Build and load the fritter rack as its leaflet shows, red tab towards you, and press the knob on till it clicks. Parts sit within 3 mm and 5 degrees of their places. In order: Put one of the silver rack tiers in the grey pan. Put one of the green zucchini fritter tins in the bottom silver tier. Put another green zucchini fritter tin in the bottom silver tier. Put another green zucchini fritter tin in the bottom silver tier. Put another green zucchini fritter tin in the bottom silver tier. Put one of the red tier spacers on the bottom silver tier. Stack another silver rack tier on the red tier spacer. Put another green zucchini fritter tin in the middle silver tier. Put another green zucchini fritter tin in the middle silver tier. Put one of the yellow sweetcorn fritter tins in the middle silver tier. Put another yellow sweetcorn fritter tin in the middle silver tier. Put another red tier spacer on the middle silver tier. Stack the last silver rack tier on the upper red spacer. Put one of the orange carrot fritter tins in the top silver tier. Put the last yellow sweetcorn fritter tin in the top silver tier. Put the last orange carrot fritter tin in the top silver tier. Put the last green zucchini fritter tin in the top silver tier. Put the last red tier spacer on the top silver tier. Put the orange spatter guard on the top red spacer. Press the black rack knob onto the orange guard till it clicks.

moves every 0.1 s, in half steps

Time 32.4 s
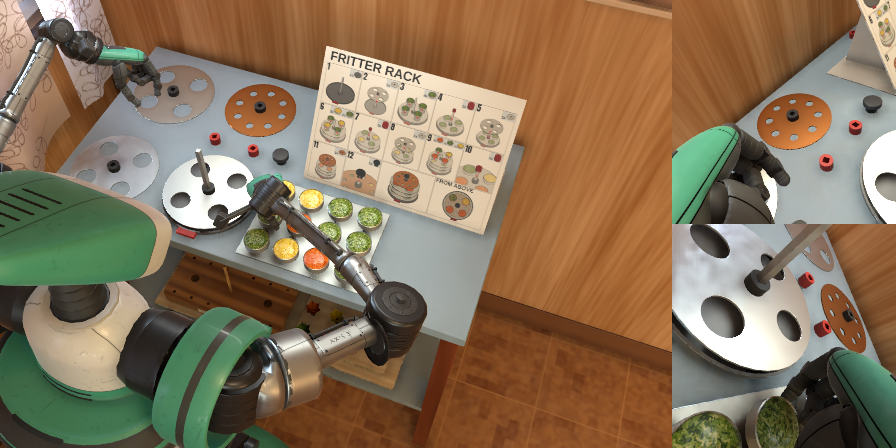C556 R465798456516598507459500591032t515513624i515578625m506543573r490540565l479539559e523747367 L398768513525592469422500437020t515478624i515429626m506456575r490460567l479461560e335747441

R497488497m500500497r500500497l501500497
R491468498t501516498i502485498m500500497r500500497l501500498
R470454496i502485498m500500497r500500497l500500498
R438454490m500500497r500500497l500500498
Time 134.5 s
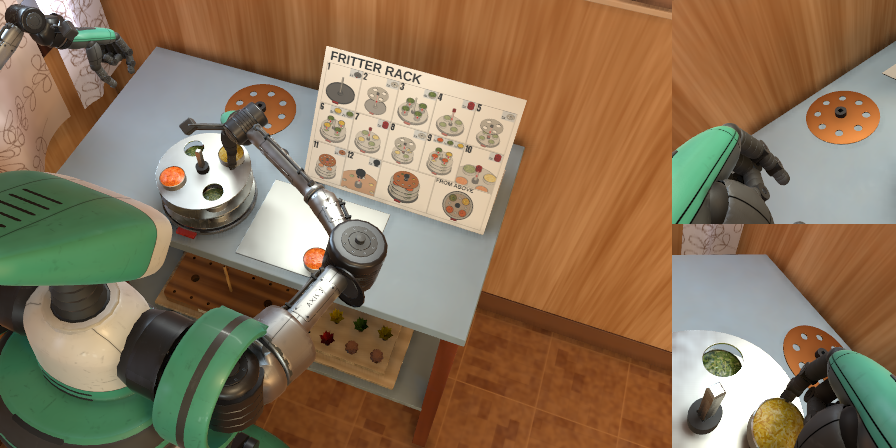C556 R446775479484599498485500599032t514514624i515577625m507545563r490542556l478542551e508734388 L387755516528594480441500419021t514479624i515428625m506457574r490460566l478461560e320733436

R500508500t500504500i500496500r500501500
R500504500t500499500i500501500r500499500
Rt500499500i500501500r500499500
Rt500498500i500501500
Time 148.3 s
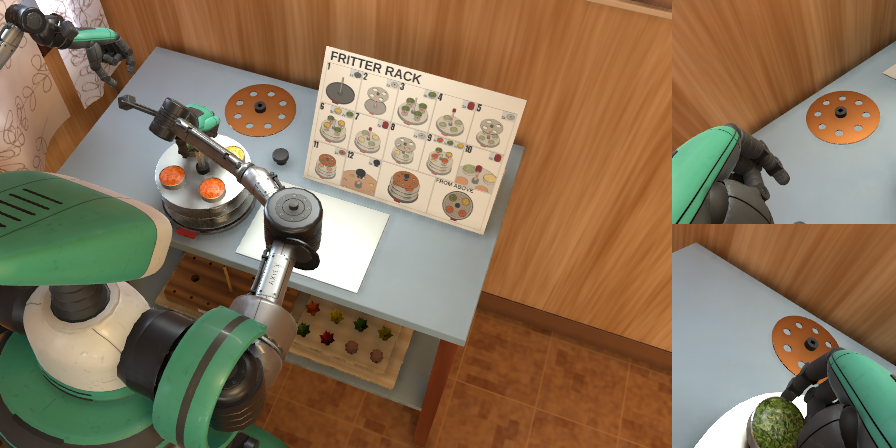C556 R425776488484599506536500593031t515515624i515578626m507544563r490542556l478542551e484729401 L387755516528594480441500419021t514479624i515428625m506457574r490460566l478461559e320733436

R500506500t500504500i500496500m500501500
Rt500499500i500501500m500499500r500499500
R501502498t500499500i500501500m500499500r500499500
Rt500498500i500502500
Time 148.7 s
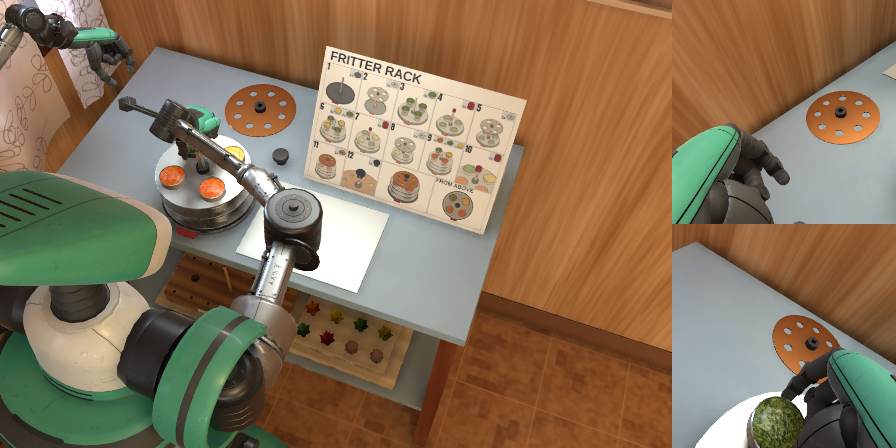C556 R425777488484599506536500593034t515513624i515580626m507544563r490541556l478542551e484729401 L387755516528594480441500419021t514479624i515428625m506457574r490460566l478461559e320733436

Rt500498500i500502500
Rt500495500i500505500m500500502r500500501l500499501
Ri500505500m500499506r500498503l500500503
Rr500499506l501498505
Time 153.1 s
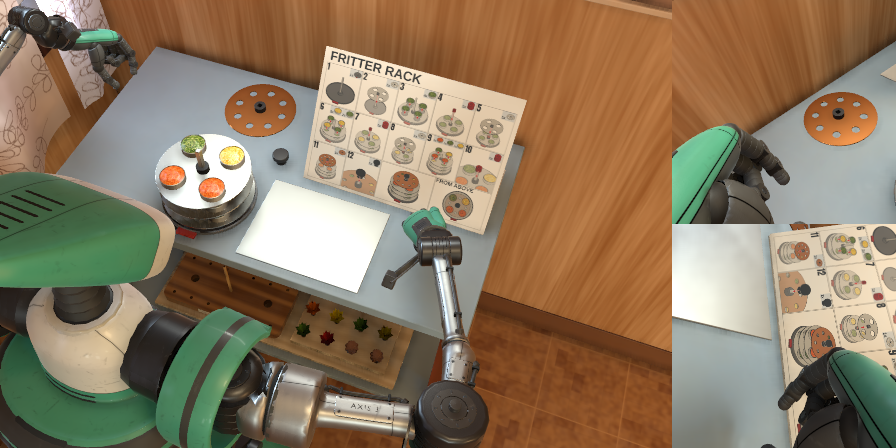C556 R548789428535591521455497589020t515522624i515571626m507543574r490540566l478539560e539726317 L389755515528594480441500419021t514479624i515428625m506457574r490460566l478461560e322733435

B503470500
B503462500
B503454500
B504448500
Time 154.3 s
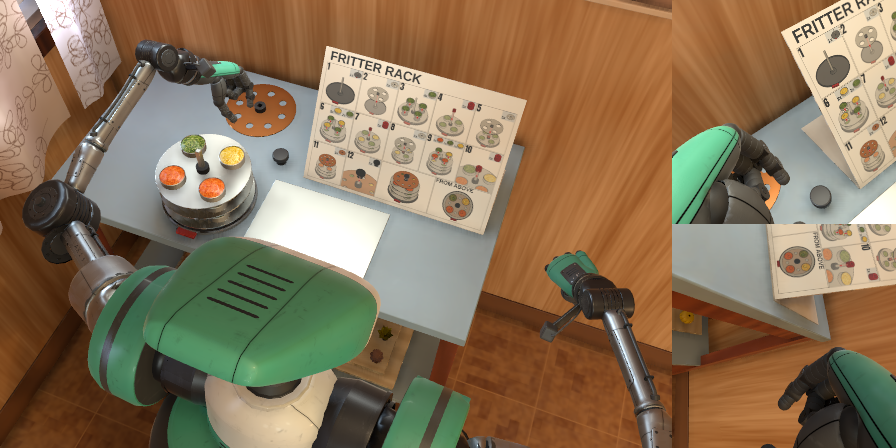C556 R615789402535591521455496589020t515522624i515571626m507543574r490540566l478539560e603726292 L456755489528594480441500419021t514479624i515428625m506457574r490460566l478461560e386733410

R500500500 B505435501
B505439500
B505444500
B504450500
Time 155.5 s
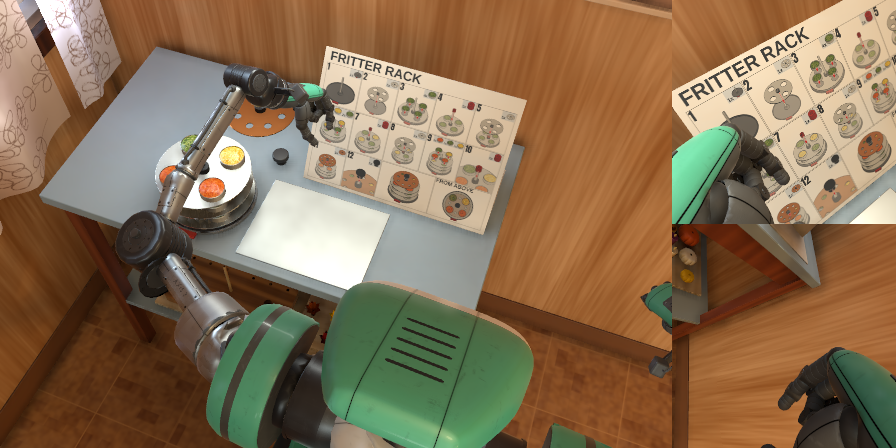C556 R653789388535591521455497589020t515522624i515571626m507543574r490540566l478539560e644726276 L494755474528594480442500419021t514479624i515428625m506457574r490460566l478461560e427733394

hold
hold
hold
hold
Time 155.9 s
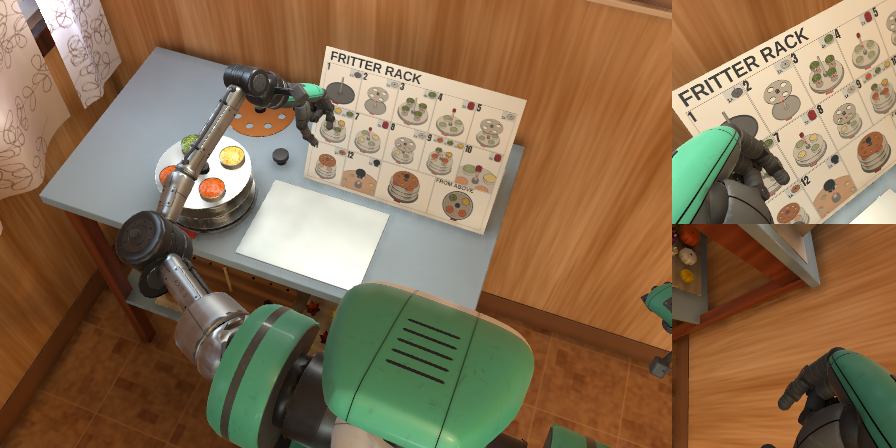C556 R653789387535591521455496589020t515522624i515571626m507543574r490540566l478539560e644726276 L494755474528594480442500419021t514479624i515428625m506457574r490460566l478461559e427733394

hold
B500499501
B500496506
B501490514
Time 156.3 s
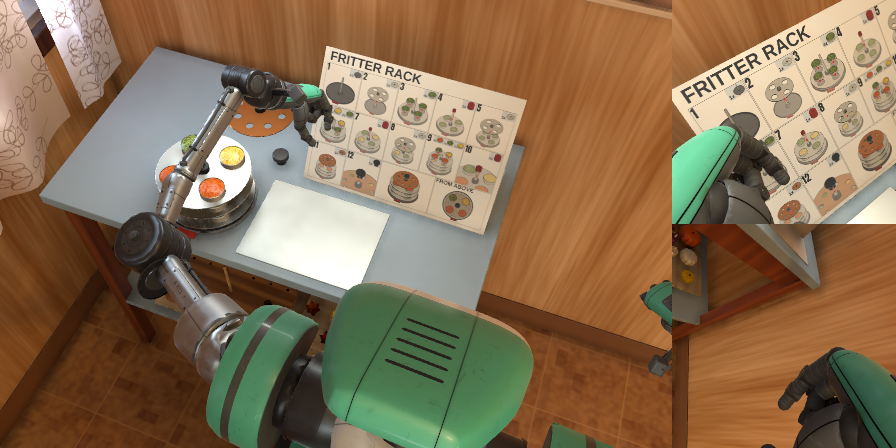C556 R653789389535591522454497589020t515522624i515571626m507543574r490540566l478539560e645726276 L493755473528594480443500418021t514479624i515428625m506457574r490460566l478461560e427733393

B502484522
B503478530
B504472539
B505466547
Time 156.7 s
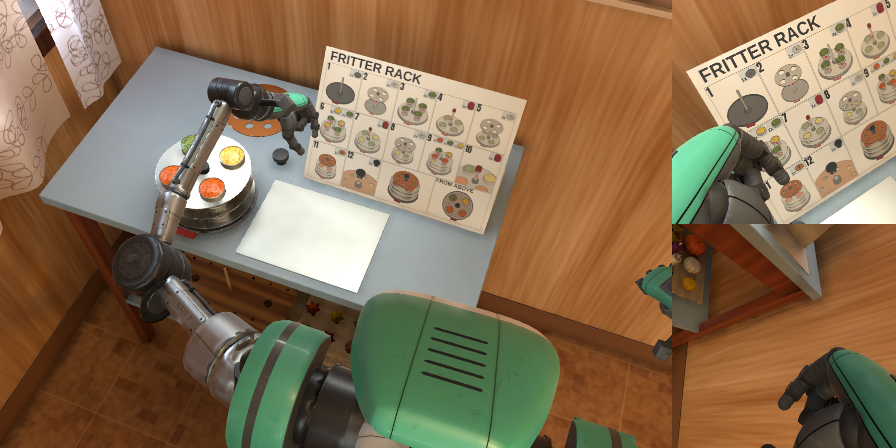C556 R653789398533591525446497584020t515522624i515571626m507543574r490540566l478539560e654726284 L486755467530594483451500413021t514479624i515428625m506457574r490460566l478461559e428733383

B505461554
B506457561
B507453567
B509449572
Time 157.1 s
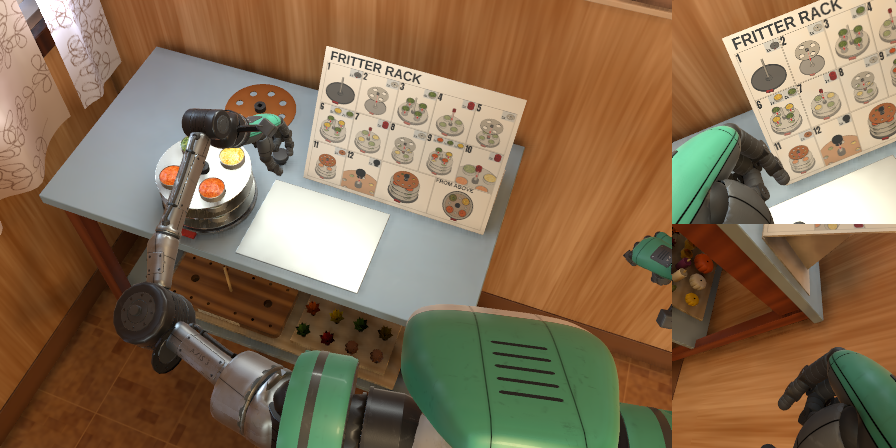C556 R652789416528591530432497573020t515522624i515571626m507543574r490540566l478539560e672726303 L475755454532594489467500406021t514479624i515428625m506457574r490460566l478461560e433733362

B509445577
B510442581
B510441584
B511439586
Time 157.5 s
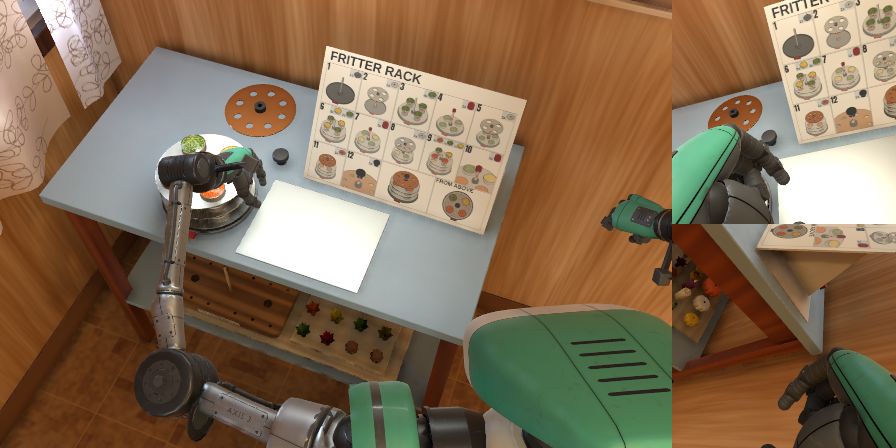C556 R645789438520591536417496555020t515522624i515571626m507543574r490540566l478539560e690726333 L464755435534594497490500401021t514479624i515428625m506457574r490460566l478461560e444733335

B511438587
B511437588
B511438588
B510439586
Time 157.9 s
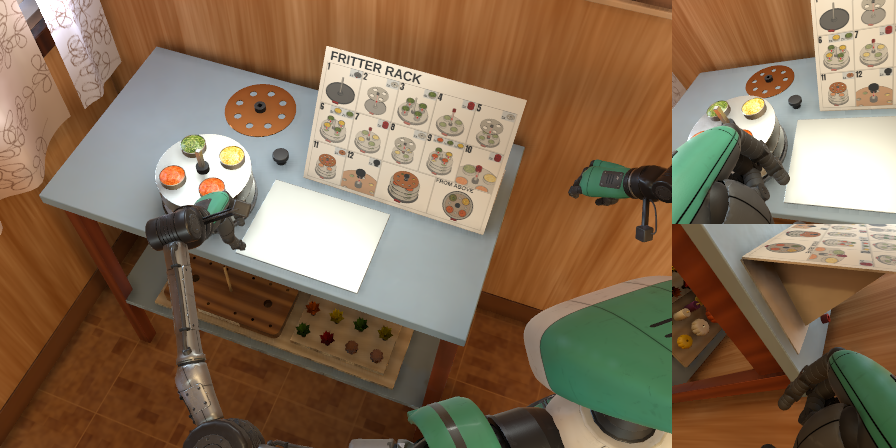C556 R632789460510591540405496532020t515522624i515571626m507543574r490540566l478539560e702726369 L458755411534594505515500401021t514479624i515428625m506457574r490460566l478461559e463733310

B510441584
B510442581
B509445578
B508448573
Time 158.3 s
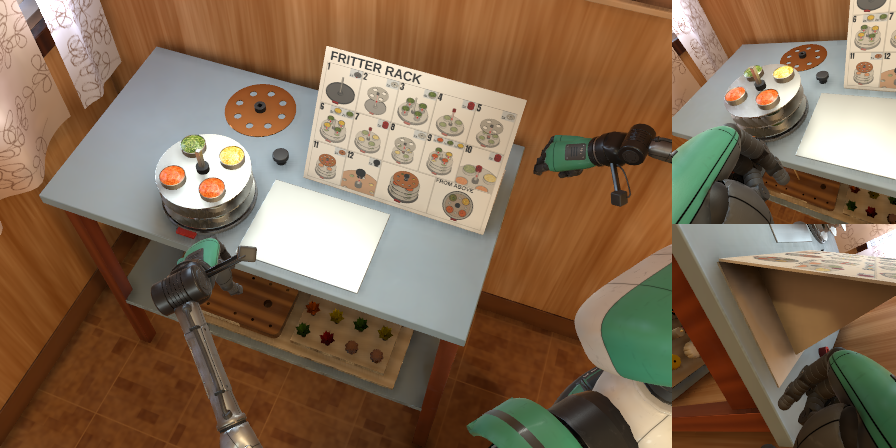C556 R616790477501591541401496510020t515522624i515571626m507543574r490540566l478539560e705726405 L457755390532594512537500407021t514479624i515428625m506457574r490460566l478461560e486733292

B508452568
B507456562
B506461555
B504465548
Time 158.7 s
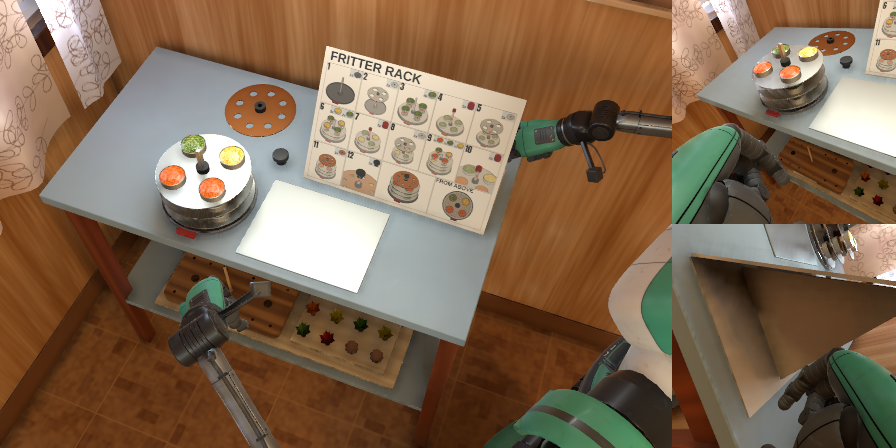C556 R601789487494591540400496493020t515522624i515571626m507543574r490540566l478539560e701726432 L460755373529594518552500415021t514479624i515428625m506457574r490460566l478461559e506733281

B504471541
B503477533
B502483524
B501489515
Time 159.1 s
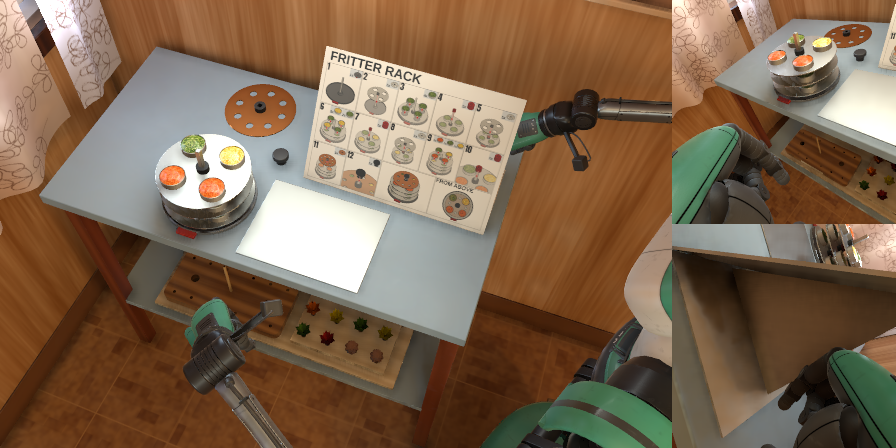C556 R593790490490591540401496484020t515522624i515571626m507543574r490540566l478539560e697726447 L462755365527594520559500420021t514479624i515428625m506457574r490460566l478461560e518733277

B501495507
hold
hold
hold
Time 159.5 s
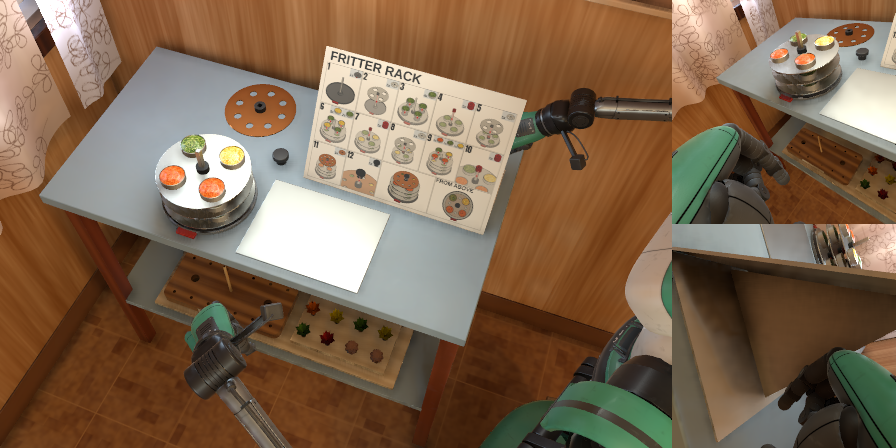C556 R592789490490591540401497483020t515522624i515571626m507543574r490540566l478539560e696726449 L462755364527594520560500420021t514479624i515428625m506457574r490460566l478461560e519733277

hold
hold
R492502525499502502500
R483506548499504502500
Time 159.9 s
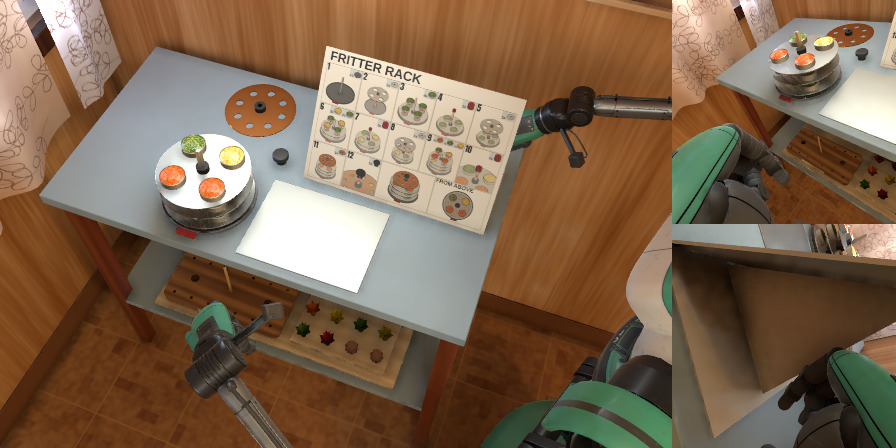C556 R592790494490591539401496484020t515522624i515571626m507543574r490540566l478539560e695727449 L462755365527594520560500420021t514479624i515428625m506457574r490460566l478461559e519733277

R472508560500504503500
R463508558500504503500
R452508549
R442506542
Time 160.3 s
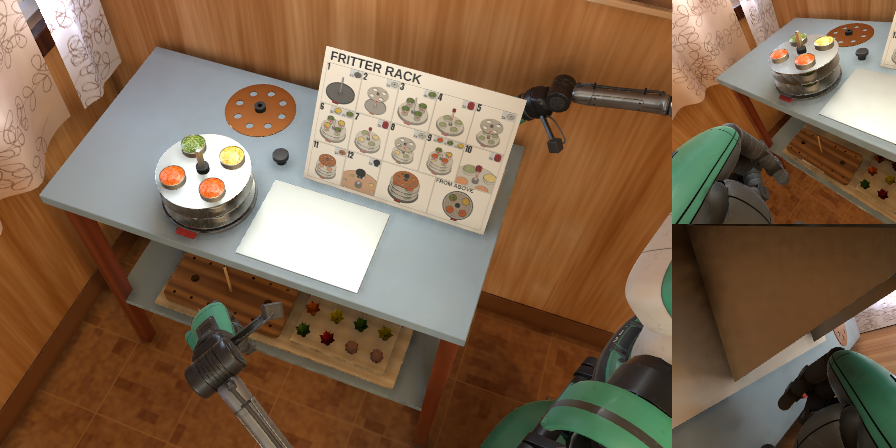C556 R583792505490591539401495487020t515522624i515571626m507543574r490540566l478539560e685729453 L462755365527594520560500420021t514479624i515428625m506457574r490460566l478461559e519733277

R434504536
R432504532
R436504527e427506510
R443504525
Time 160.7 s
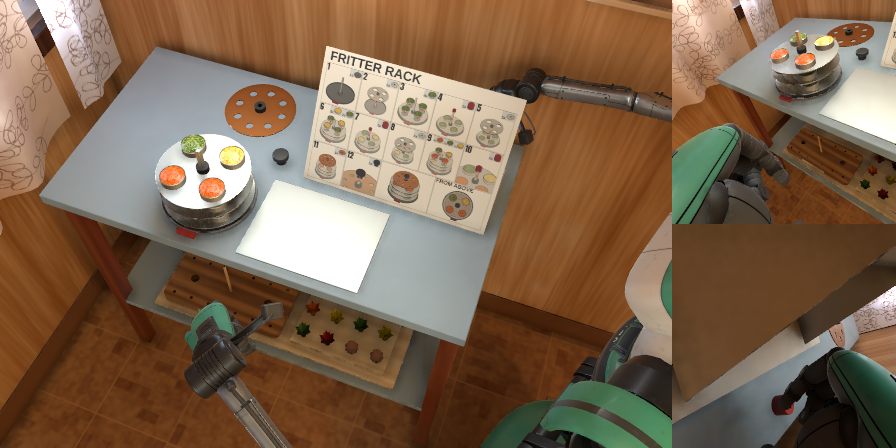C556 R570793512490591539401495487020t515522624i515571626m507543574r490540566l478539560e669731456 L462755365527594520560500420021t514479624i515428625m506457574r490460566l478461559e519733277

R446502525
R447502524
R448500522
R455500520
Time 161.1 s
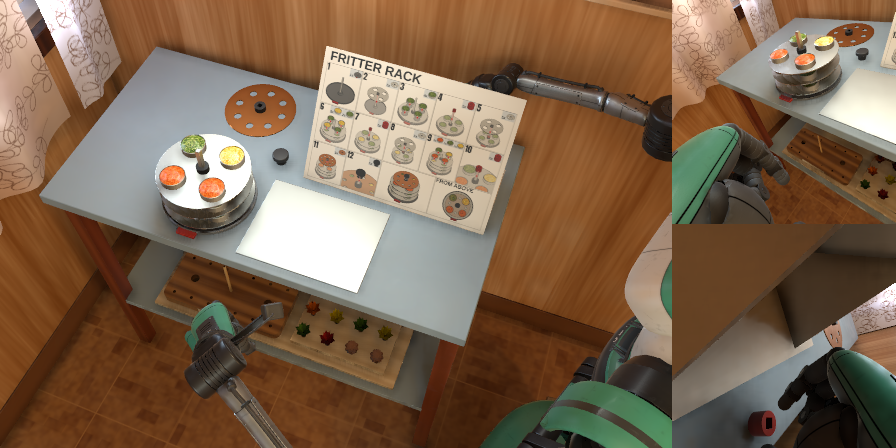C556 R559793517490591539401495487020t515522624i515571626m507543574r490540566l478539560e655734456 L462755365527594520560500420021t514479624i515428625m506457574r490460566l478461560e519733277

R471500513
hold
hold
hold
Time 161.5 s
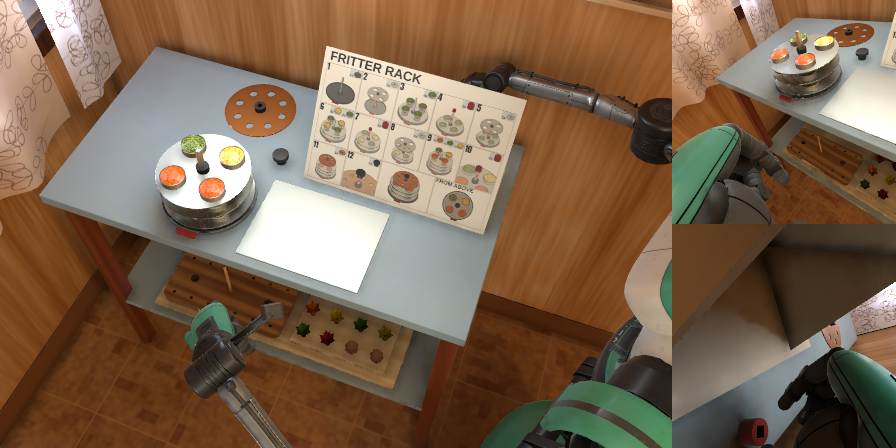C556 R557793518490591540401495487020t515522624i515571626m507543574r490540566l478539560e650735455 L462755365527594520560500420021t514479624i515428625m506457574r490460566l478461559e519733277

R502512504t500502500i500498500
R502524507t500506499i500493499m499500499r500500499l501500499
R502532507t500501500i500498500m499500500r500500501
R500528503t500506499i500494499m500500499r500500499
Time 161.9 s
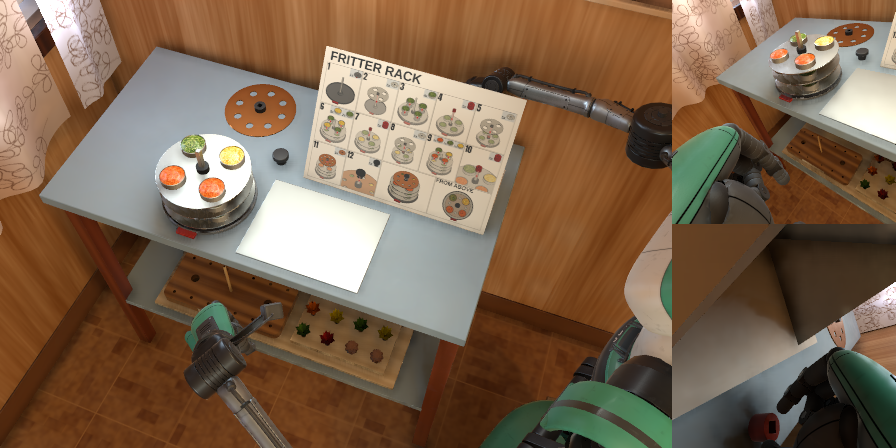C556 R557798519490591540401495487015t515525624i515567625m506543573r490540566l479539559e648737454 L462755365527594520560500420021t514479624i515428625m506457574r490460566l478461559e519733277

R501520498t500500501i500499500m500501501r500500501
R501510498t500503500i500496500
Rt500501500i500499500
R500502500t501507498i501492498m500500499r500500498l500500499
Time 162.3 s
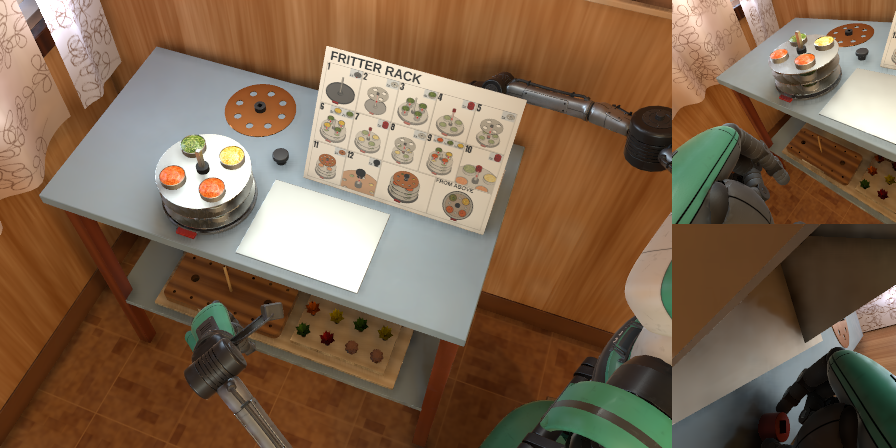C556 R557800519490591540401495487012t515527624i515565625m506544574r490540566l479539559e648738453 L462755365527594520560500420021t514479624i515428625m506457574r490460566l478461559e519733277

Rt501512497i502488496m500500497r500500497l500500497
Rt501513496i502487496r500500497
R501496498t501513497m500500497r500500497l501501497
R505480497m500500497r500500497
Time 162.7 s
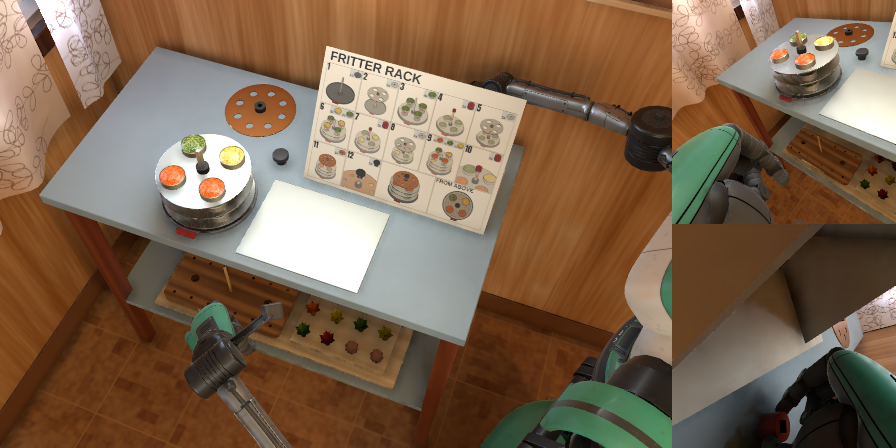C556 R557800519490591540401495487010t515529624i516564625m506544570r490540562l479540556e648738453 L462755365527594520560500420021t514479624i515428625m506457574r490460566l478461559e519733277

R511464493m500500497r500500497l501501498
R527462486m500500497r500500497l500500498e549470512
R545470477e568470512
R563482471m500500497r500501497l500500498e585474508
